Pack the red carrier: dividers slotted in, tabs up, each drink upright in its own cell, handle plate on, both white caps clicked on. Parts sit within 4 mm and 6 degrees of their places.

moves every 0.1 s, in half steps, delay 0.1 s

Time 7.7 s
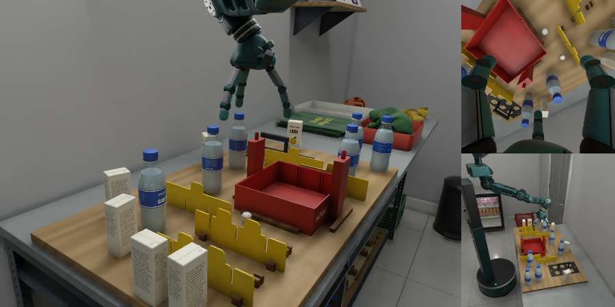C519 R513543449500600500403500524148t500416653i573542653m427542653e527476396

hold
R493504508506492502500t500506500i495497500m505497500
R485508516510480506500t500512500i490494500m510494500
R481514510512470507500t500511500i490494500m510494500
R480514496511466504500t500509500i491495500m509495500
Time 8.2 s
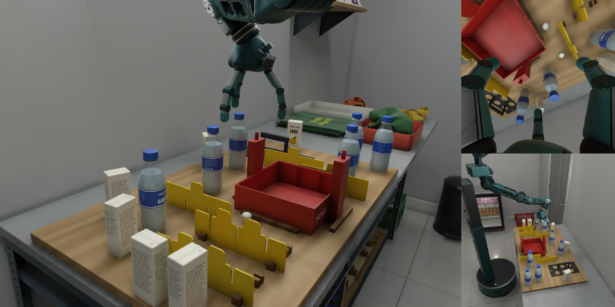C519 R510545452496600505401496511130t500426653i564537653m436537653e527486393

R482514480507464503500t500506500i491495500m509495500
R484514470502464501500t500505500i491495500m509495500
R486516460498464499500t500505500i491495500m509495500
R484516453498464499500t500507500i491495500m509495500
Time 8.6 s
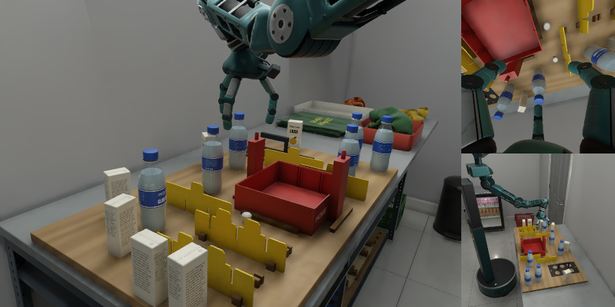C519 R507548446494600506402495483110t500434653i553531653m447531653e527502384

R486516447496464500500t500508500i491495500m510495500
R486518443494464500500t500508500i490494500m510494500
R486518441492466499500t500508500i490494500m510494500
R485520438490466498500t500508500i490494500m510494500
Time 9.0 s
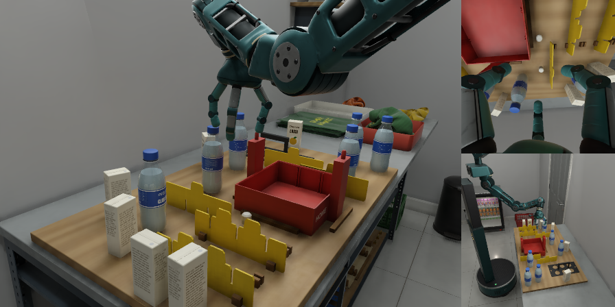C519 R503552433493600500409494458086t500443653i542524653m458524653e529513375

R487520439489464500500t500508500i490494500m510494500
R487520439489464502500t500508500i489494500m511494500
R488518444490466503500t500511500i489494500m511494500
R487518452495466502500t500512500i489493500m511493500
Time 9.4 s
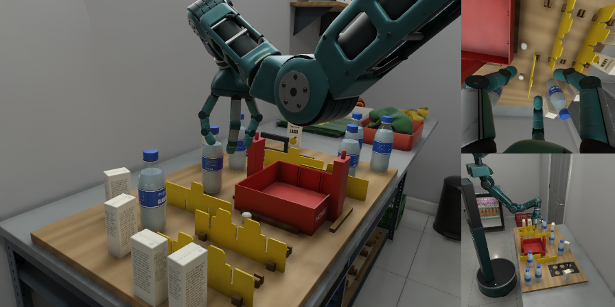C519 R501556420493599491424489436060t500454653i530517653m470517653e530521367

R484518459497464503500t500513500i489494500m511494500
R482516463497464503500t500513499i494497499m506497499
R484516464497464503500t500513499i496497499m504498499
R484516464497464503500t500502499i497498499m503498499
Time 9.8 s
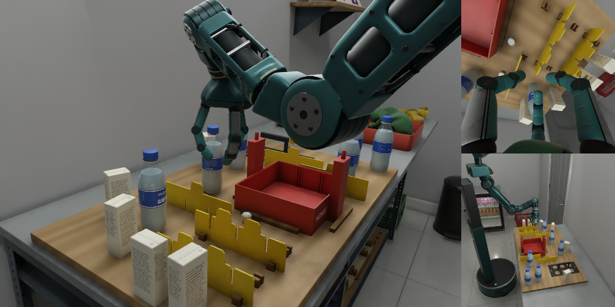C519 R497559412495599487444486418035t500471652i521512652m479512652e532526360

R485516462496464505500t500508497i486492494m514492494
R485516462496464505500t500502500i499500500m501500500
R486516464499464504500
R484516464499464504500t500501502
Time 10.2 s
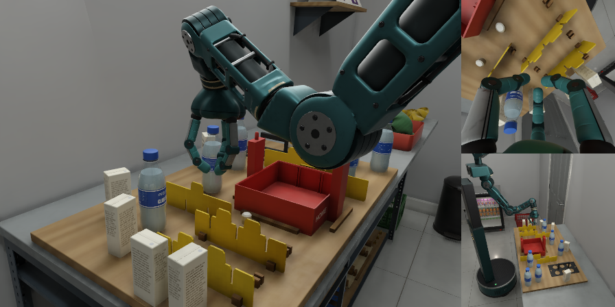C519 R494563403496599484469483406025t500475652i516509651m484509651e534529354

R484516464497464503500i502501501m498501501
R486516464497464503500t500510496i487493494m513493494
R484516464497464503500t500502500i501500500m499500500
R484516464497464503500i503502501m497502501
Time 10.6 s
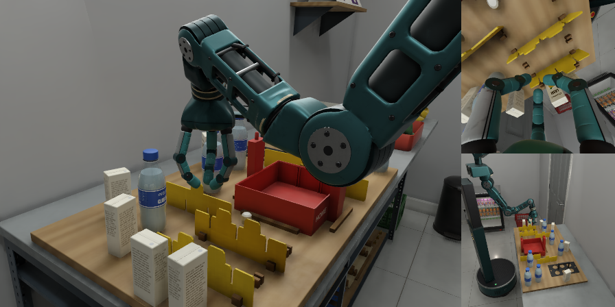C519 R491567395499598481496481402014t500481650i512507649m488507649e536532349

R483514466497464503500
R486516464496464505500
R486516464496464505500
R484516464497464503500
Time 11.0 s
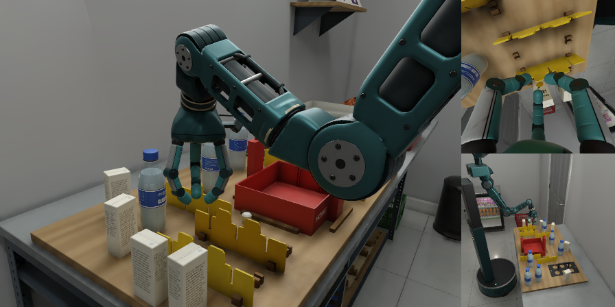C519 R488570387502598479523479405027t500478652i519511652m481511652e538534345

R484520468497468503500
R489530472497472503500
R492526482497482501500
R497512492
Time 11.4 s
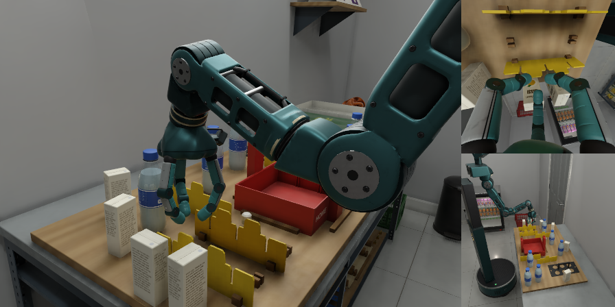C519 R485575382506597477542477412027t500478652i519511652m481511652e540536342

R498502499500498500500
hold
R500500500
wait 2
R500514500
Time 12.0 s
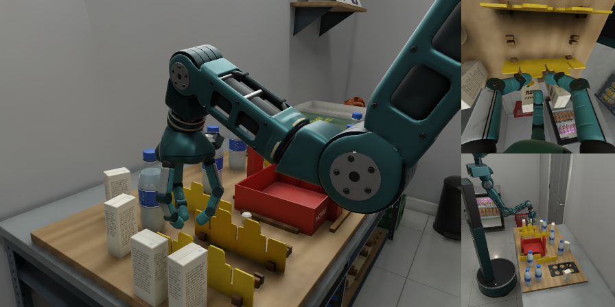C519 R485576381506597477543477413027t500478652i519511652m481511652e540536342

R498538499
R498550499499500502500
R500544500
R500526500
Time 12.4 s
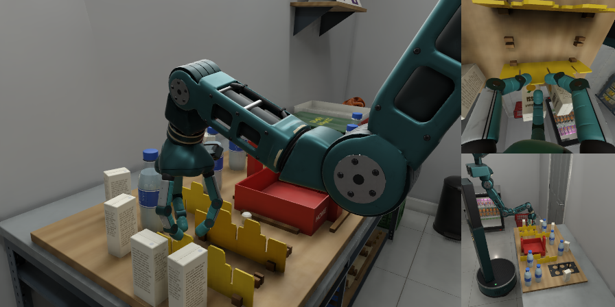C519 R485583381505597477543477413027t500478652i519511652m481511652e542536341

R500510500
hold
hold
hold
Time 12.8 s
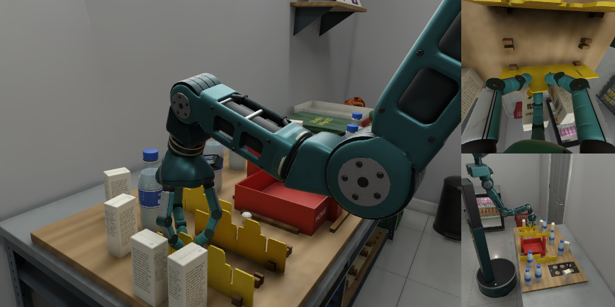C519 R485586381505597477544477413027t500478652i519511652m481511652e542537341

Rt500505500i496498500m504498500
hold
Rt500505500
Rt500505500i496498500m504498500
Rt500505500i496498500m504498500
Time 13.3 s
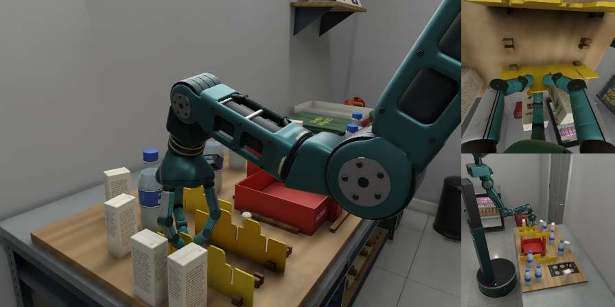C519 R485586381505597477543477413018t500483652i516509652m484509652e542537341

Rt500505500i496498500m504498500
Rt500505500i496498500m504498500
Rt500505500i496498500m504498500
Rt500505500i496498500m504498500
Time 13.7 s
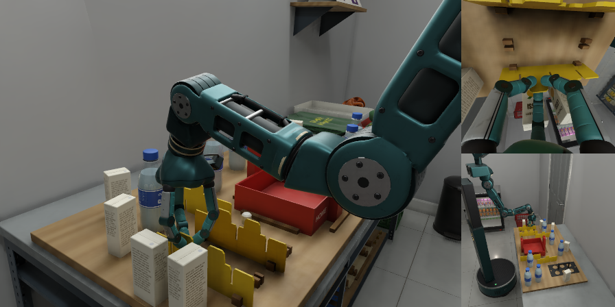C519 R485586381505597477543477413008t500489653i511507652m488507652e542537341

Rt500506500i496498500m500500499
Ri496498500m500500499
Ri496497500
Rt500509495i491495495m510494495
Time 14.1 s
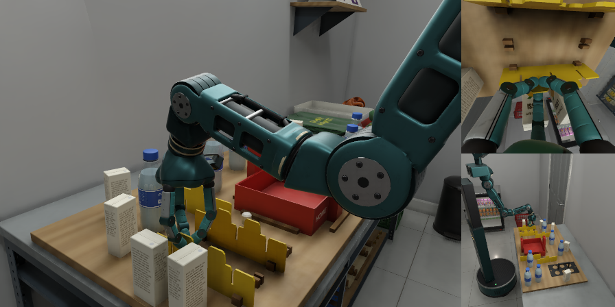C519 R485586381505597477543477413004t500493654i508505653m487507653e542537341

Rt500521487i477487482m525485483
Rt500531476i466480466m536479468
Rt500532474i464479463m537478464
R500488500i465480464
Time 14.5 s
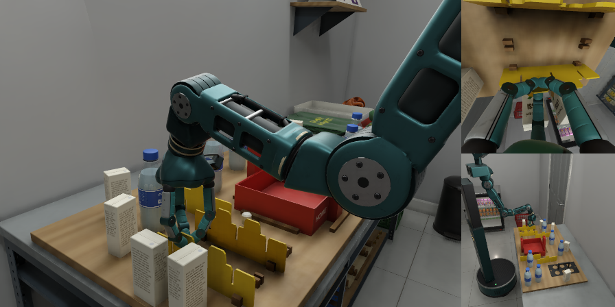C519 R485586381505597477543477413000t500495652i506503652m490506652e542537341

R500470500t500531475m536479465
R509450510500508500500
R527438525500520500500
R542438542501528498500m536480466
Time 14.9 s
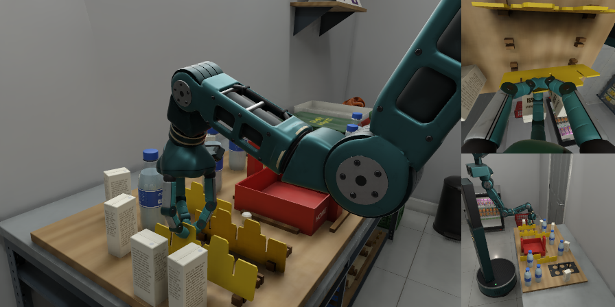C519 R486578383504597477540478411000t500495652i505503651m491505651e541536342

R551444550501534498500
R554450553501536498500
R554452555499536497500
R554462555499536497500
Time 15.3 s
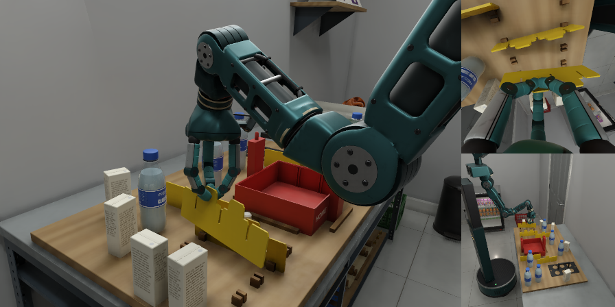C519 R497566394499597478516478404000t500495652i505503651m491505651e542534349

R552476553499538497500
R552488553501538496500
R554496553501536496500
R556500554501536498500
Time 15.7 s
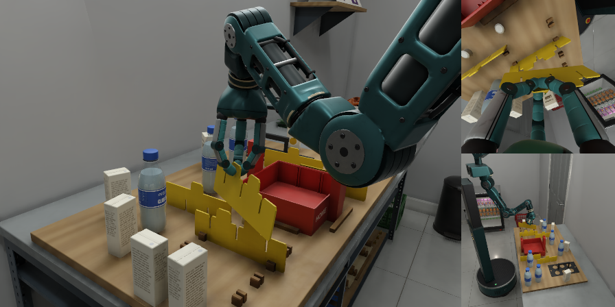C519 R508561406494598479488478403000t500495652i505503651m491505651e544533355

R556502554501536498500
R556504554501536496500
R555504556501536498500
R555506556501536498500
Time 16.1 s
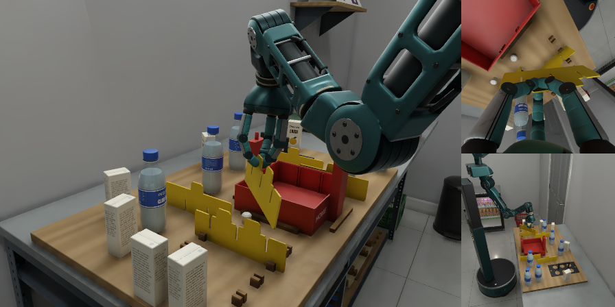C519 R521562418489598481462478410000t500495652i505503651m491505651e547531361

R557506557499538497500
R558504559499538497500
R560504562501536496500
R562506561501536496500
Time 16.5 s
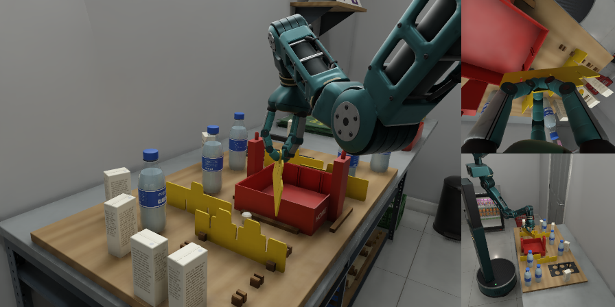C519 R533563431486598484438478425000t500495652i505503651m491505651e551526370

R564506561501536498500
R563504563501536498500
R563504563501536496500
R555510556501532496500
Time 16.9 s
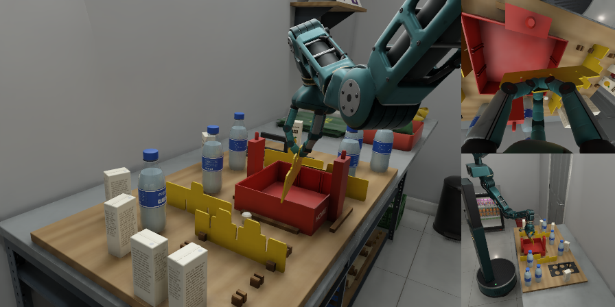C519 R547565445483598488419479445000t500495652i505503651m491505651e555519380

R543514543501524498500
R525512525501514498500
R509506510
R502502501
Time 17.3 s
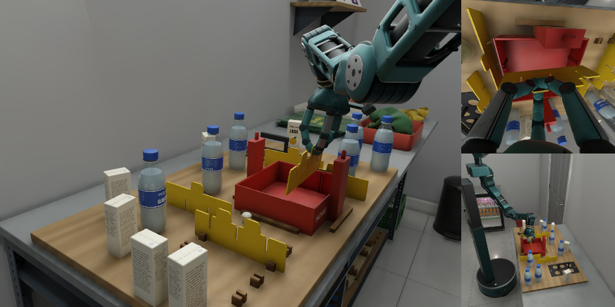C519 R555567453483598490411480458000t500495652i505503651m491505651e558514386

hold
hold
R500500500498500499500
R500506504488504498500
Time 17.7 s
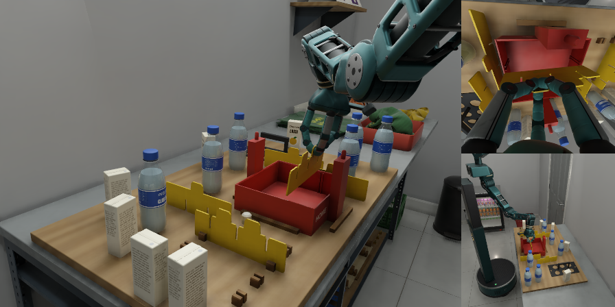C519 R555567453483598491411481458000t500495652i505503651m491505651e558514386

R501510509481506495500
R502516507486504497500
R499518502
R501514498
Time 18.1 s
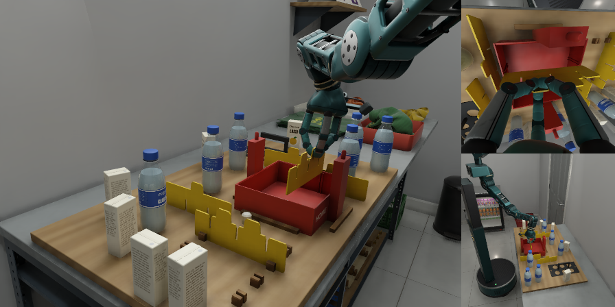C519 R555570454485597481410479462000t500495652i505503651m491505651e557505393

R502506501
R504506501
R501506503
R499508502501500496500
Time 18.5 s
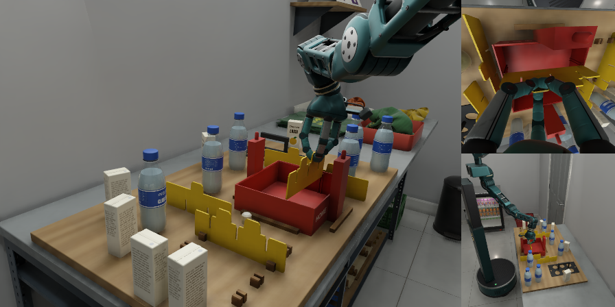C519 R556572454485597482410479462000t500495652i505503651m491505651e557505393

R497512497504500495500
R496514494506500496500
R496514494506500496500
hold
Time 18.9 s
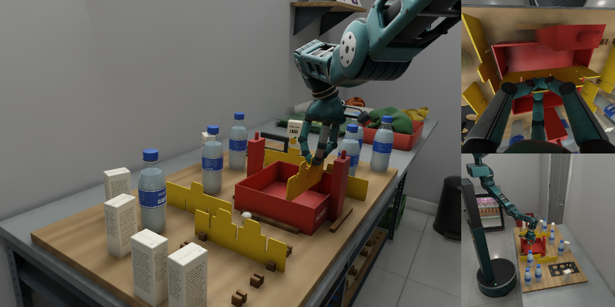C519 R555575454488598485409483462000t500495652i505503651m491505651e556508390

R499502497
hold
hold
R500524500
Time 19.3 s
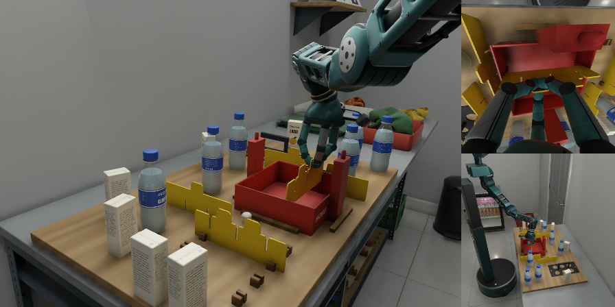C519 R555576453489598485409484462000t500495652i505503651m491505651e556509390

R500546500
R500546500
R499532502
R500518500
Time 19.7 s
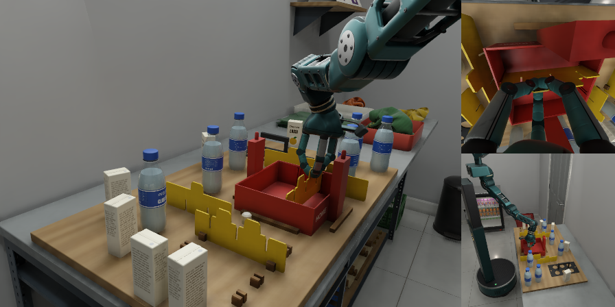C519 R555584453489598485409483462000t500495652i505503651m491505651e555504393

R500506500
hold
hold
R500504500
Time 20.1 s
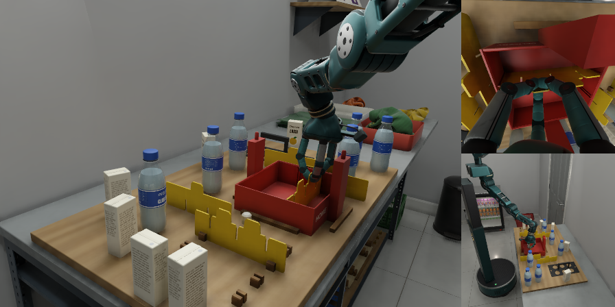C519 R555585453488598486409484462000t500495652i505503651m491505651e555504393

hold
Rt500531476
Rt500525483i472484475m529484477
Rt500509495i489494493m511494494
Rt500499500i501500500m500500501
R501504498500498500500t500499500m499500500
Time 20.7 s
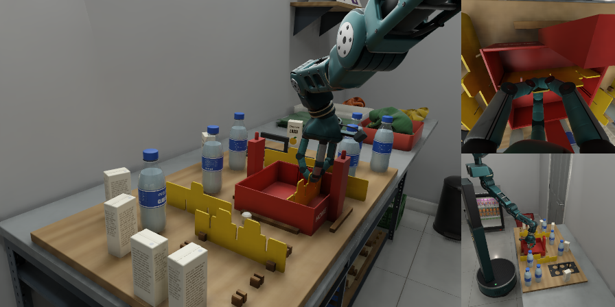C519 R555585453489598486409484462000t500494652i506504652m490506651e555503394

Rt500499500i501501500m499501500
R500504500500500500500t500498499i501501499
Rt500494499i504502499m496502499
Rt500489499i507504500m492505499
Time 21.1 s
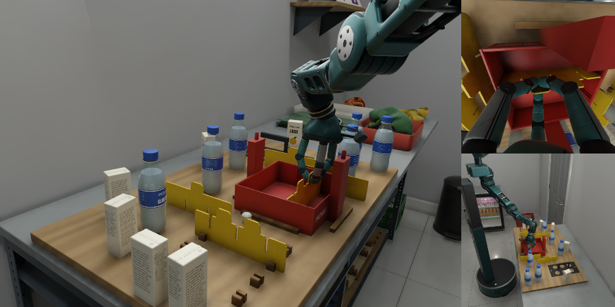C519 R555586453489598486409484461005t500491652i508505652m488507652e555504393

Rt500489500i507504501m491505500
Rt500495500m496502501
R500494500m501500501
R498474499m503498500
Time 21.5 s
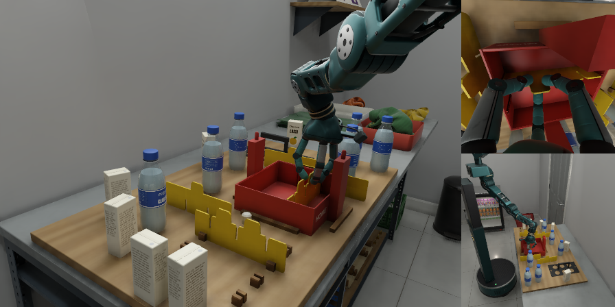C519 R555585453489598486409484461023t500481652i515509652m481511652e555504393

R496454494500498500500m503498500
R486454482504488500500
R474464466506476500500
R464478454507468498500
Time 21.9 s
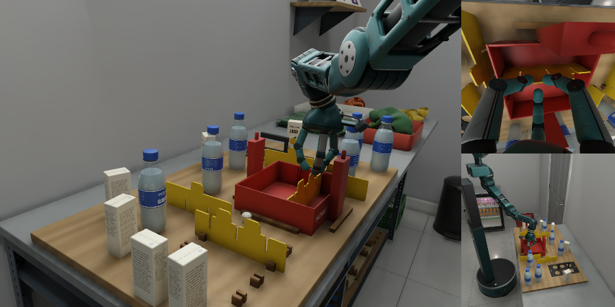C519 R553577451490599487412485455020t500482652i516509652m484509652e555516384

R461490451507466498500
R462498449507464498500
R461500451508464501500
R463500451508464501500
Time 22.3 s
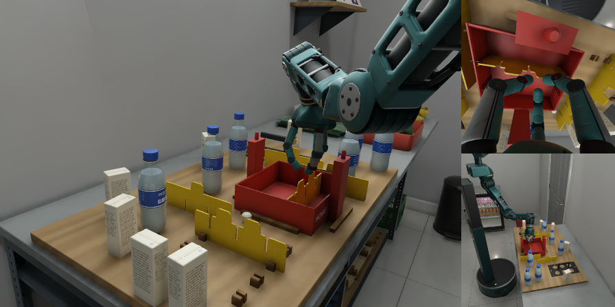C519 R545575441494599491426489433020t500482652i516509652m484509652e553527369

R465498452508464501500
R462498453508464501500
R462498453508464501500
R464500454508464501500
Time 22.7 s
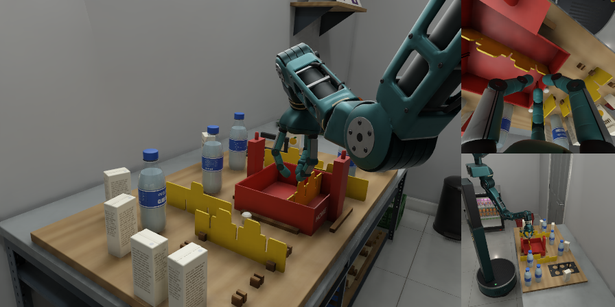C519 R537574430495600496447494415020t500482652i516509652m484509652e553534356

R466500455508466501500
R465498456508466501500
R465498456508464501500
R465500456507464503500
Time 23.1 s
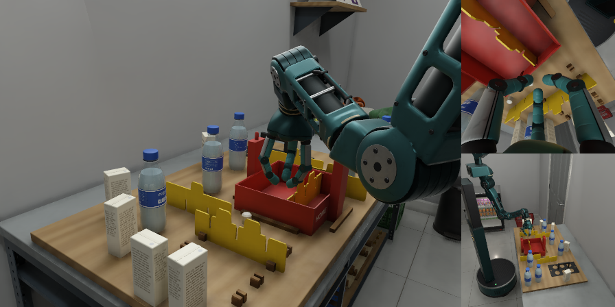C519 R529574421495600502471500404020t500482652i516509652m484509652e555538345

R467500457506464502500
R467498457506464502500
R467498457507464503500
R469500458507466503500
